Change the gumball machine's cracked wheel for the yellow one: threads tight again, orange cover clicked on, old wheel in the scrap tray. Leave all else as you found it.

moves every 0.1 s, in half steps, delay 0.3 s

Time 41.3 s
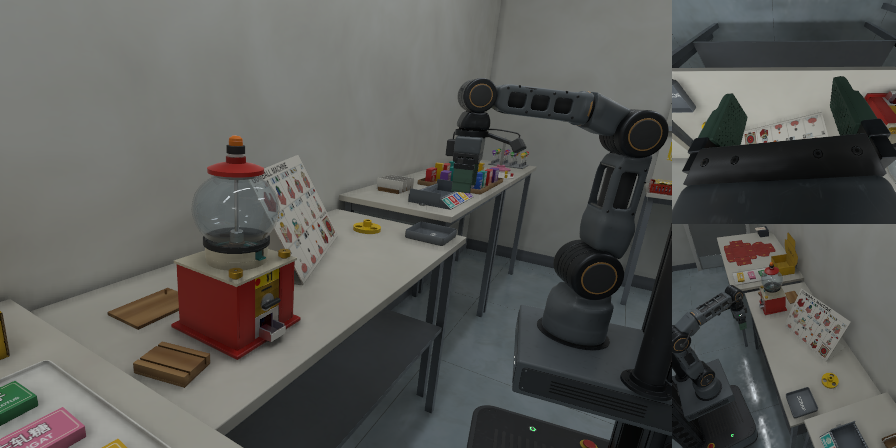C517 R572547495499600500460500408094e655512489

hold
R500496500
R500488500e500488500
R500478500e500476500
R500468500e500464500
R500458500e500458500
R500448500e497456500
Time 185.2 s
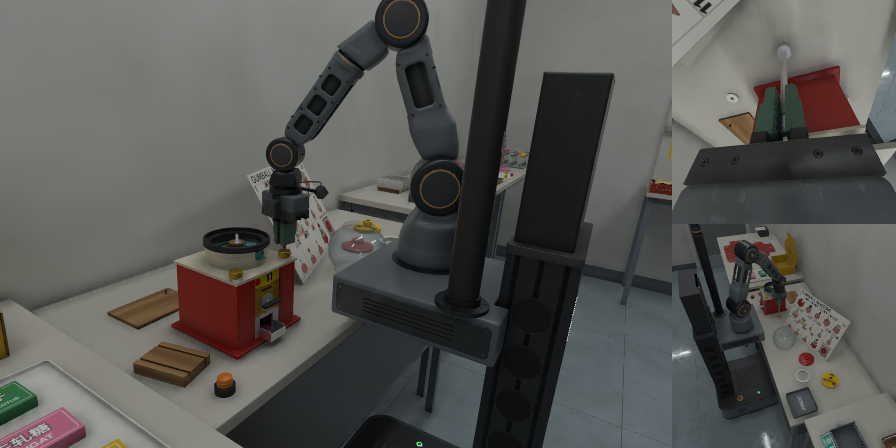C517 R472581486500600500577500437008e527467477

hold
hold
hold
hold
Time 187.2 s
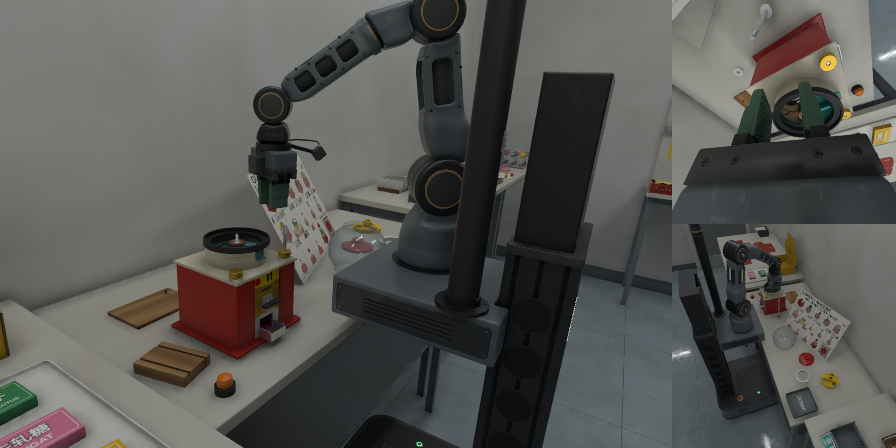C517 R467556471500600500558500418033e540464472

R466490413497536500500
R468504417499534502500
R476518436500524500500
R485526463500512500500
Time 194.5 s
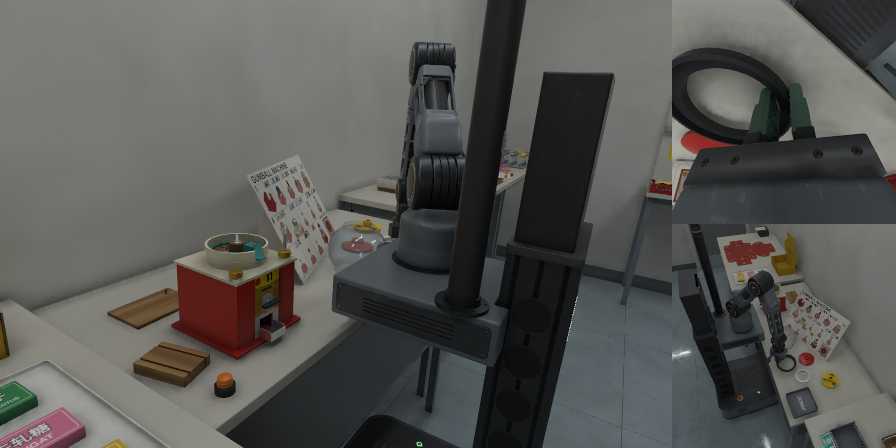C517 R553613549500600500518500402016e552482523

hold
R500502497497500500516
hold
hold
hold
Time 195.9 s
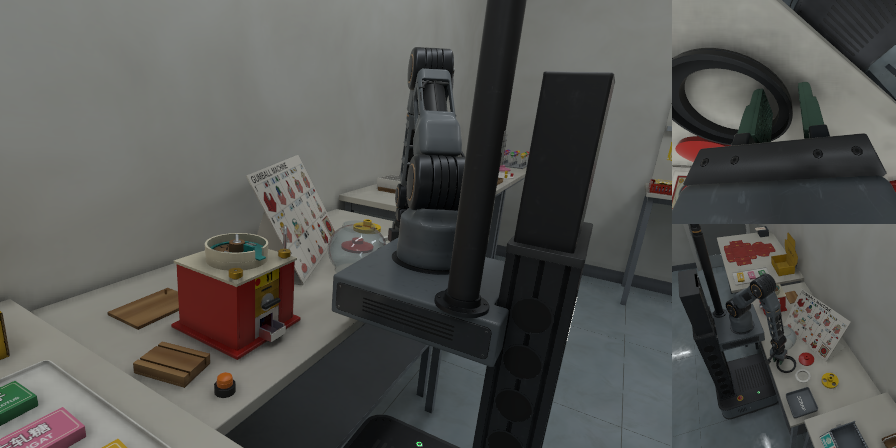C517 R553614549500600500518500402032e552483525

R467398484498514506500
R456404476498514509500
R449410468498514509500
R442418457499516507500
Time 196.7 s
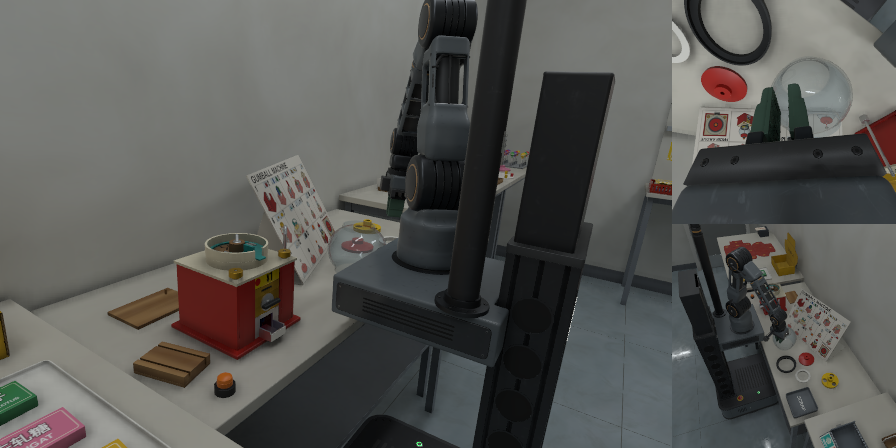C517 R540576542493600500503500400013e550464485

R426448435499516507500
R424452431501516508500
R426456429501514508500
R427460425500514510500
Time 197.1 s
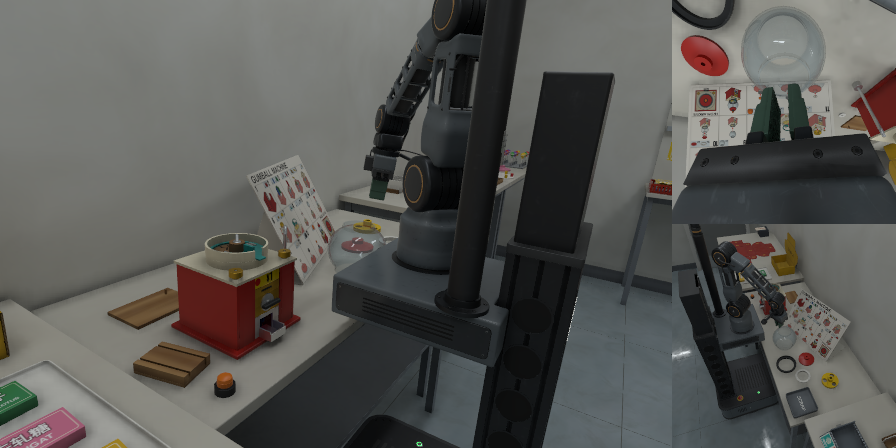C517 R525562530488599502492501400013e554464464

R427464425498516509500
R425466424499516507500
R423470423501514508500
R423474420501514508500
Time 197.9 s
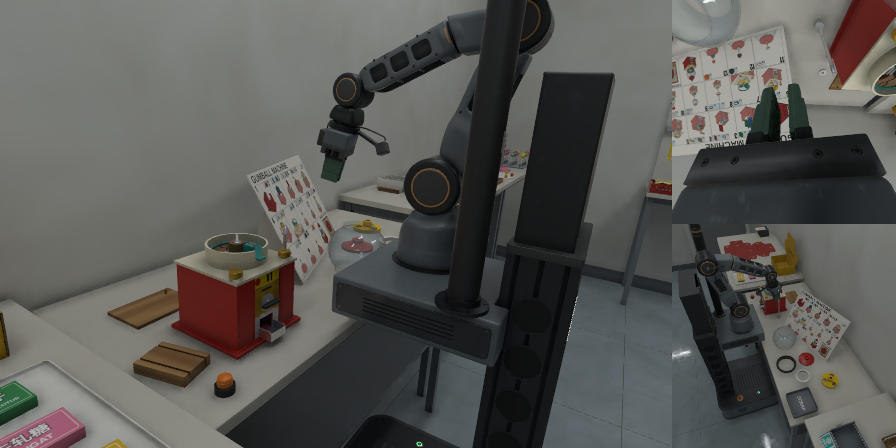C517 R494546499478597507470501404013e576468460

R426494412502514507500
R430500410502514507500
R432508409501514508500
R436520410501514508500
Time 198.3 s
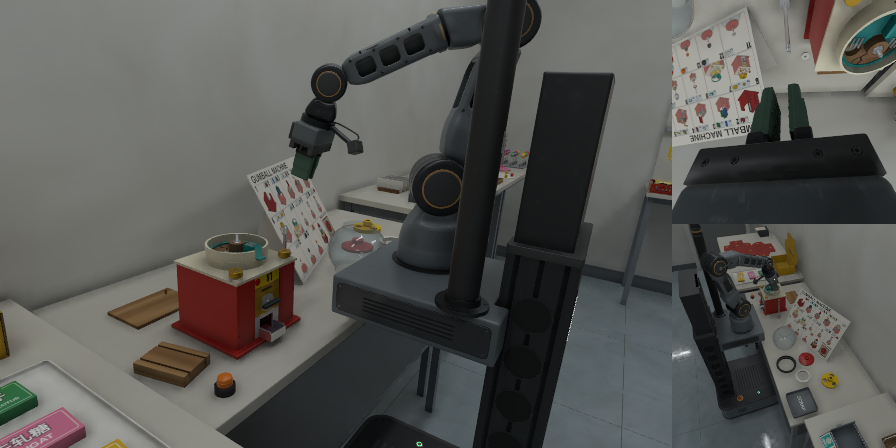C517 R479543481474596512460501408013e572466471

R442532412502514507500
R458550424502512507500
R472564438502510507500
R487564462
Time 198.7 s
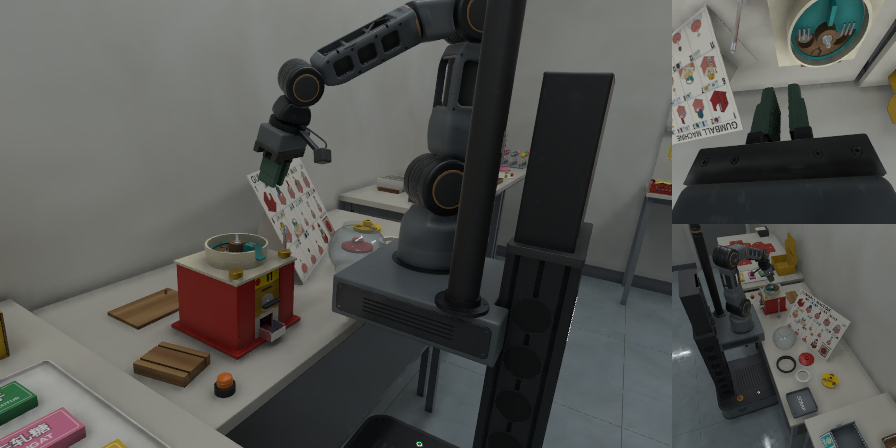C517 R465544463471594517450500413013e555463473

R498552483
R502528497
R501510498
hold
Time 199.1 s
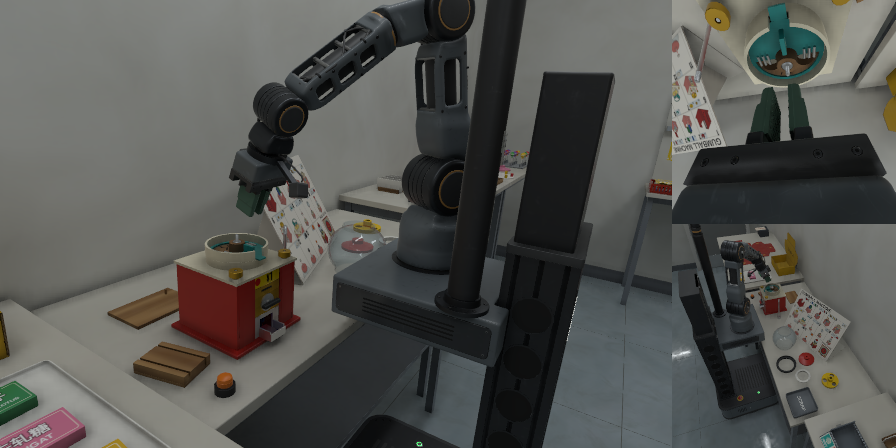C517 R459555450469593521444500417013e540464467

hold
R497518500
R496538502
R497548500
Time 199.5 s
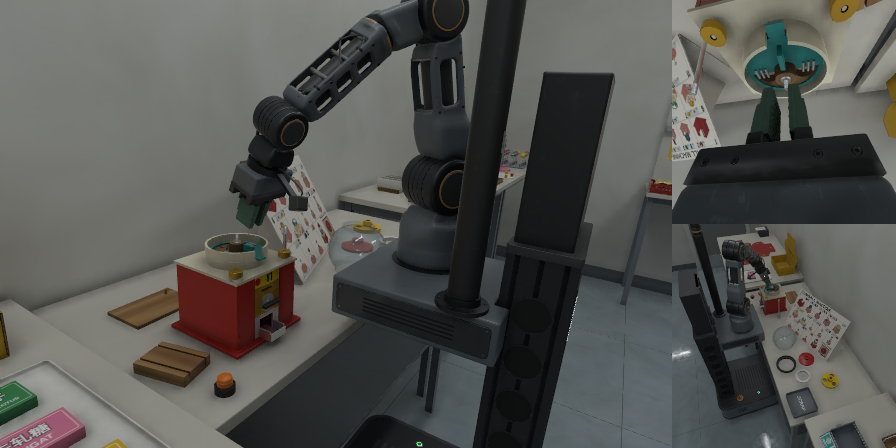C517 R459559450469593521444500417013e538464466

R500544500
R500536500
R500528500
R500514500
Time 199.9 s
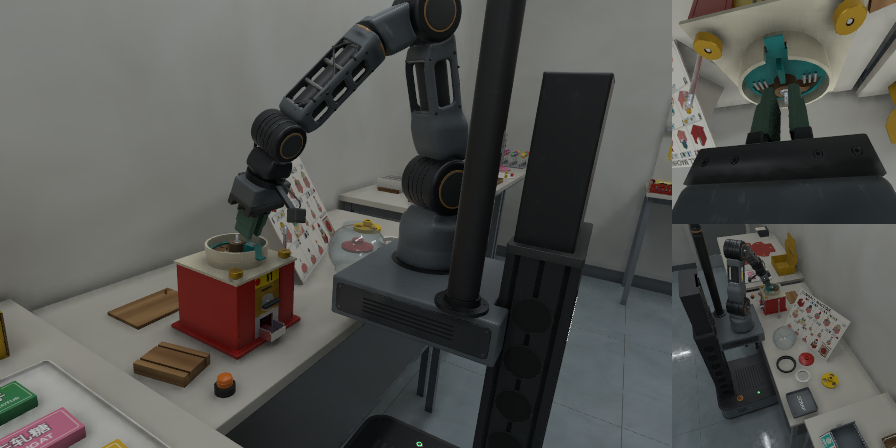C517 R458566450469593521444500417013e534466465

hold
R502500501
R502500501498500499487
hold
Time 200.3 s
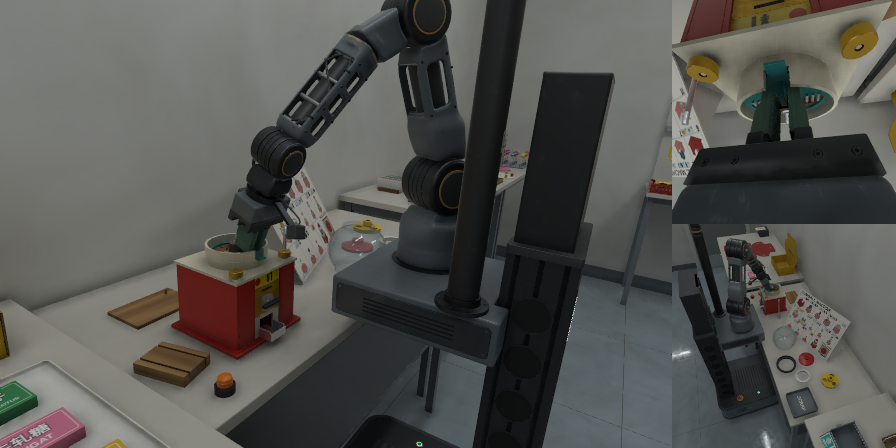C517 R458572450469593521445500417013e530467463

hold
hold
hold
hold
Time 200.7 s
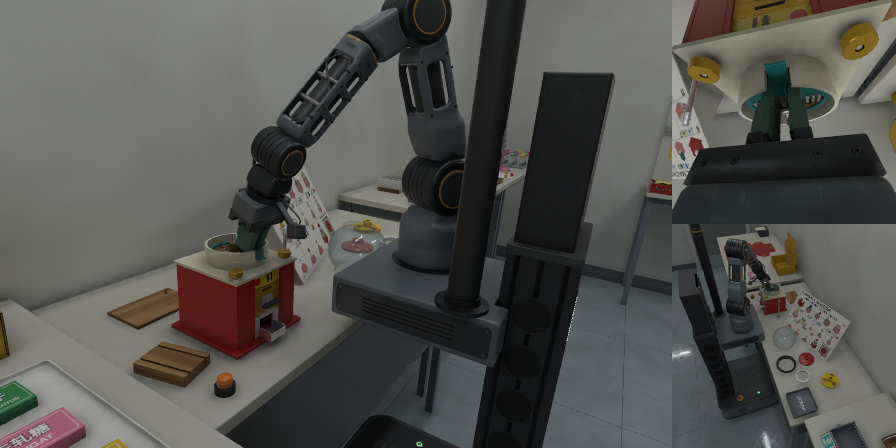C517 R459572450469593520444499417013e530467463

R500492500
R500480500
R498466499
R498456499
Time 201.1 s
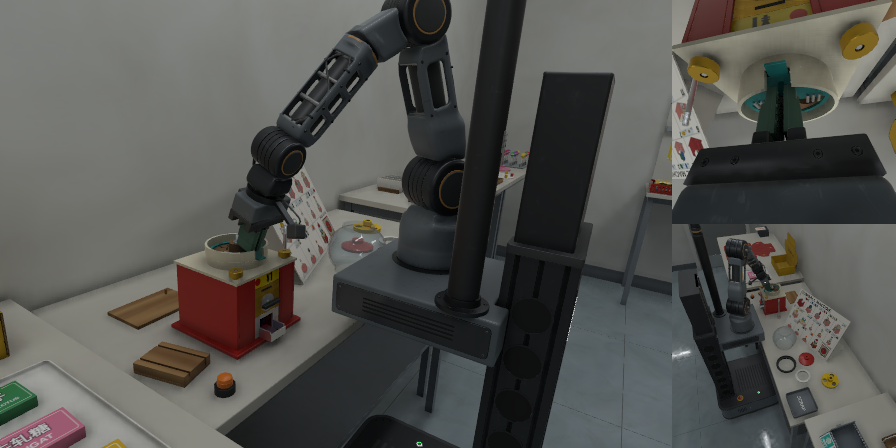C517 R459572450469593520445500417005e530467463

R499454502
R499462502
R500476500
hold
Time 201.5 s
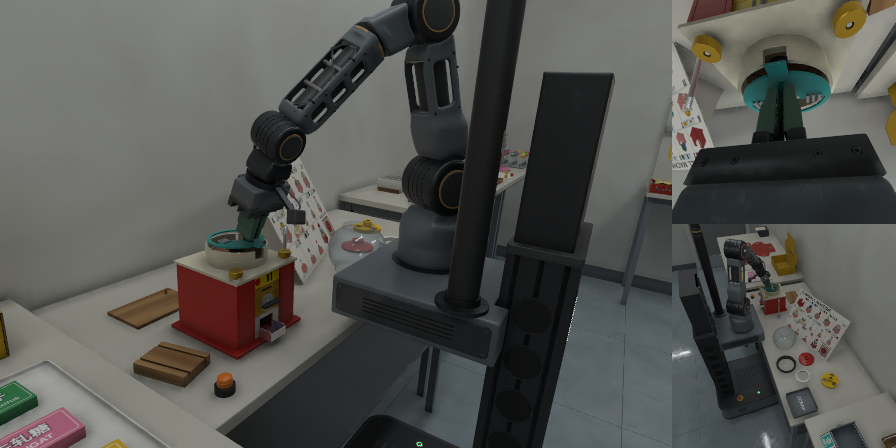C517 R458564450469593520445500417005e534465465

R500496500
hold
hold
R491484511502502501500
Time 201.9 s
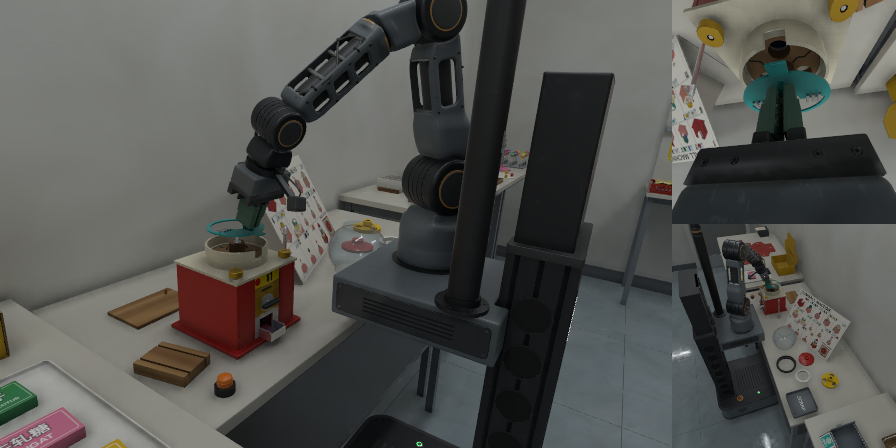C517 R458560450469593520445500417005e538465466

R480466525502504501500
R465456549500510500500
R453458567500512500500
R443466580500514500500
R439476584500514500500
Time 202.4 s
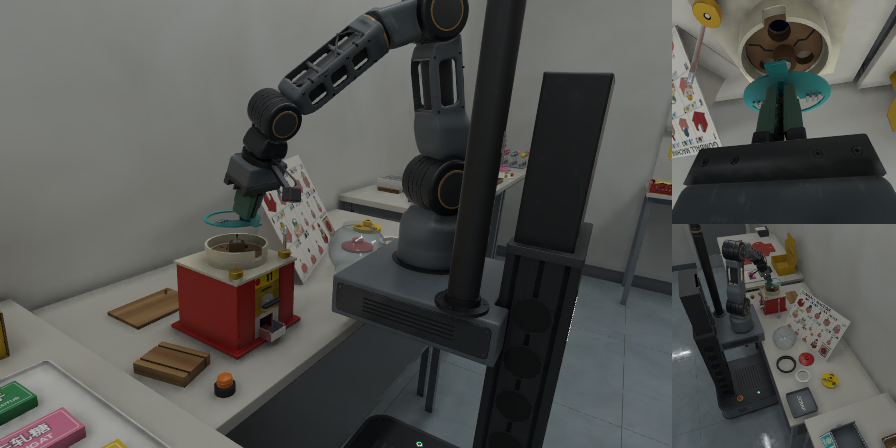C517 R456555453469593521443500418005e538464467

R436488589503516500500
R433496590502516501500
R434508588502514501500
R438520586502514501500
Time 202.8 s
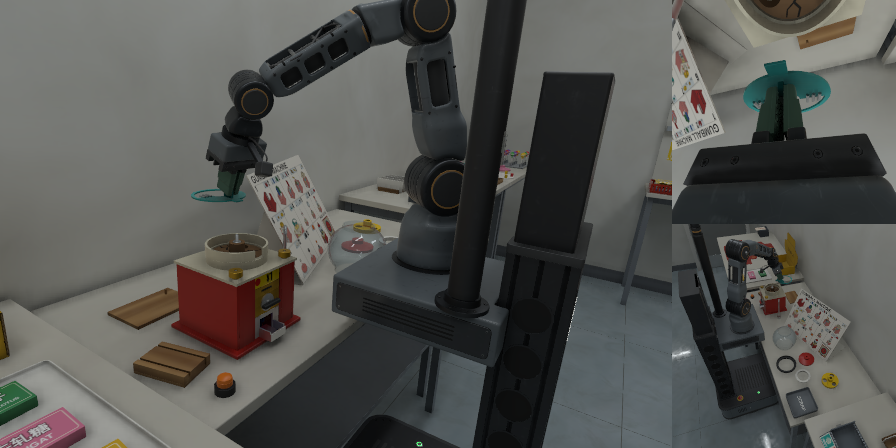C517 R444548470472593524435500424005e534465469

R439534584502514501500
R442546581500516500500
R448560573500514500500
R451572566502514501500
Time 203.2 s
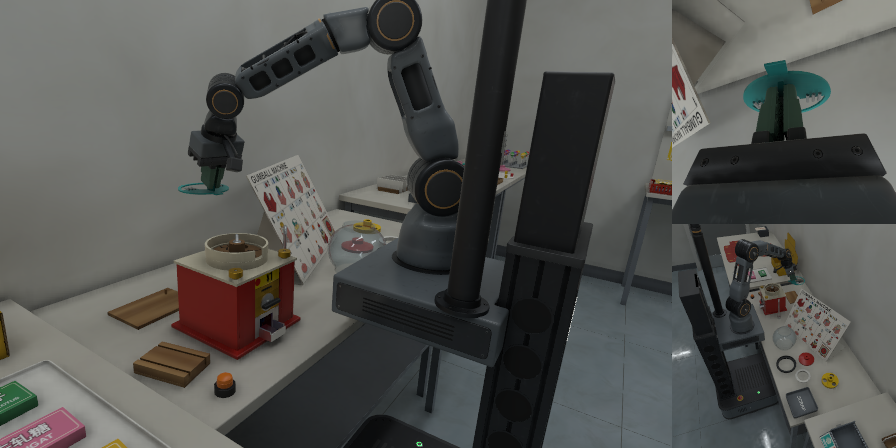C517 R430551489475593527427500432005e522469472

R459584556502514501500
R465592549502516501500
R472598539500516500500
R478604528499514502500
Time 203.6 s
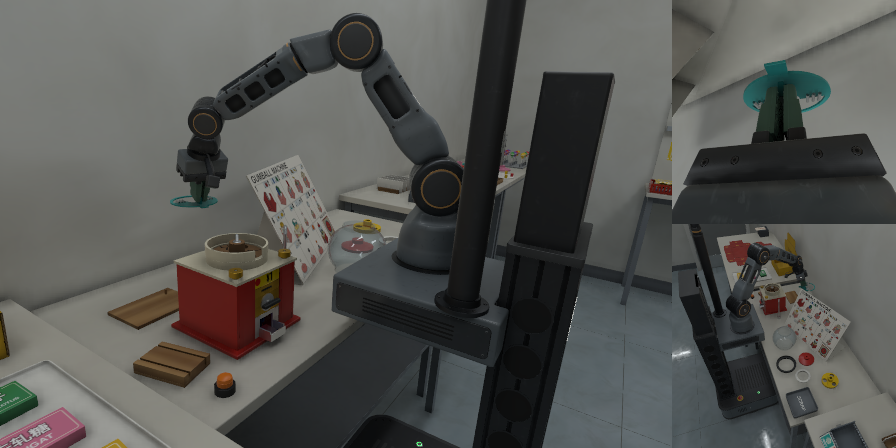C517 R419564504478593530420500440005e506478478

R486608522500514503500
R491608515502514501500
R495604506500510500500
R497596500500506500500
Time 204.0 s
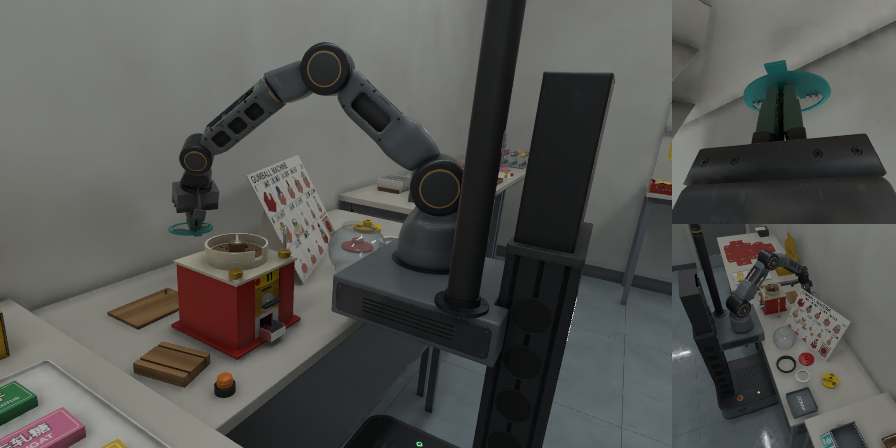C517 R414585512481593532414500449005e493490483

R500572500
R501550498
R501534498
R501528498
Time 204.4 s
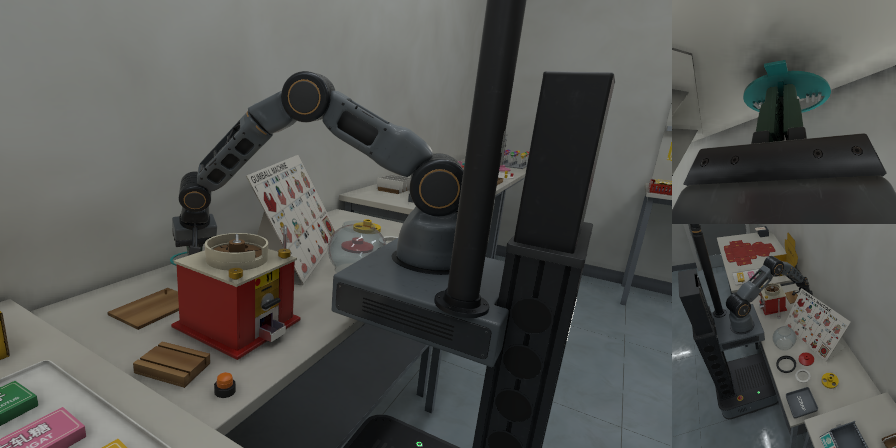C517 R413606514484593533410501456005e484503485

hold
R501510498
hold
hold
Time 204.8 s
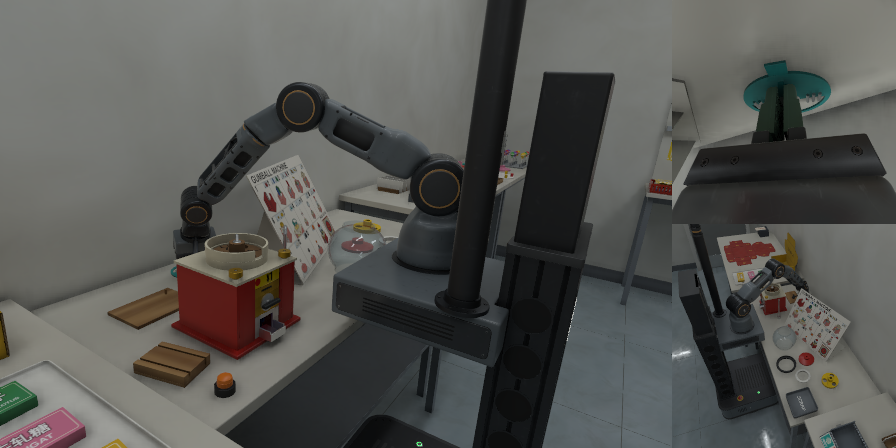C517 R412612514483593533411500455005e482508485

R501506498
R501504498500500500510
R501502498500500500508
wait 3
R502500501
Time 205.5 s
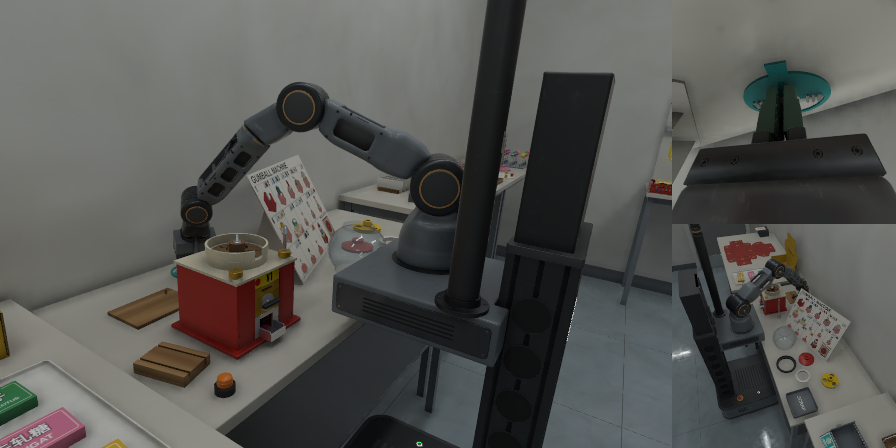C517 R412612514483593533411500455005e482508485

hold
hold
hold
R500476500
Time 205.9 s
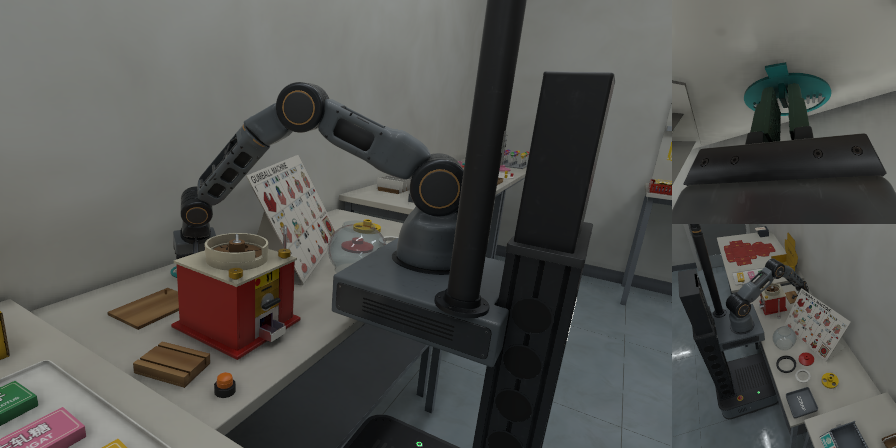C517 R413612514483593533411500455013e482508485

R501450498500500500533
R505430491497488498500
R510428480494476495500
R516428469491468495500
R522430462492464494500
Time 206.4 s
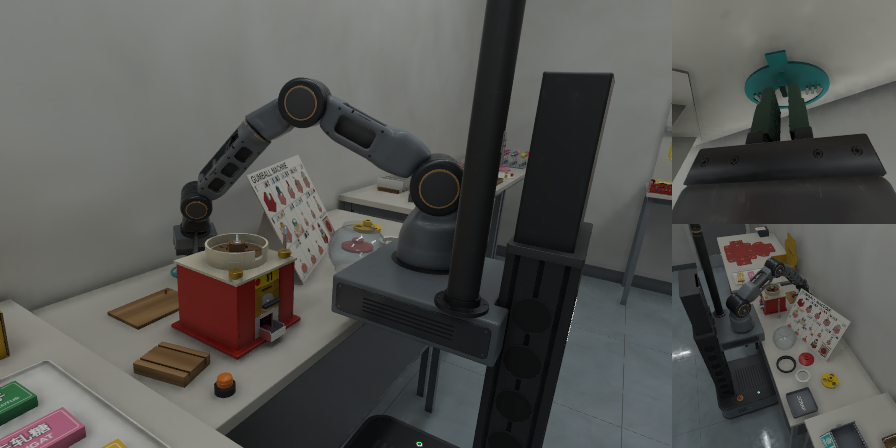C517 R413607514483593533411500455013e483505485

R527436455491464493500
R531440451492464491500
R533444447492464491500
R536446444492464491500
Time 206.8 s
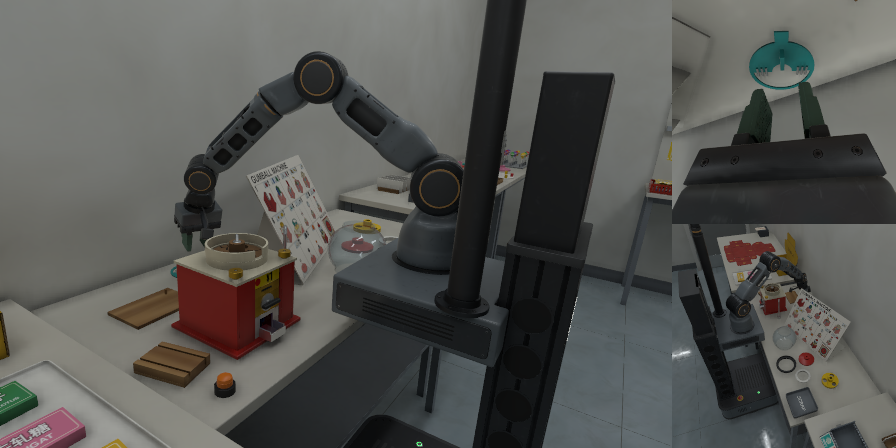C517 R416592508480595525422500437037e491493483

R537450443493464492500
R539454444495466491500
R540454440494466488500
R541456438494464488500
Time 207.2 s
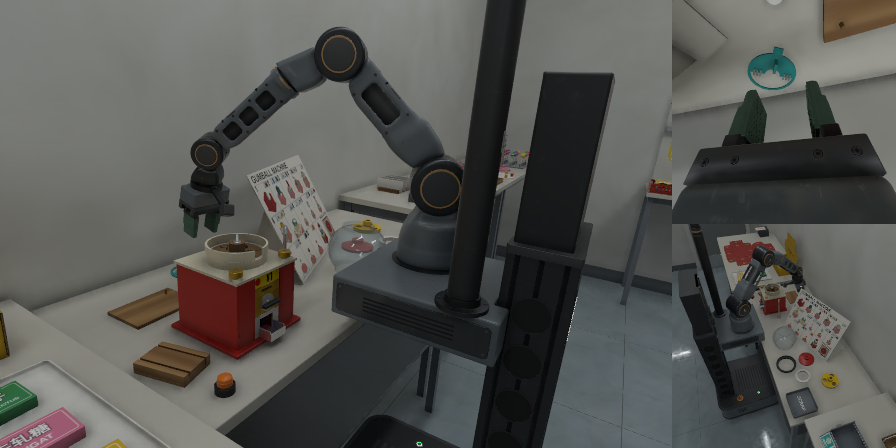C517 R423580497481597514441500419046e501482480

R541460438496464489500
R542462439497464490500
R544464438497464490500
R544466438497464488500
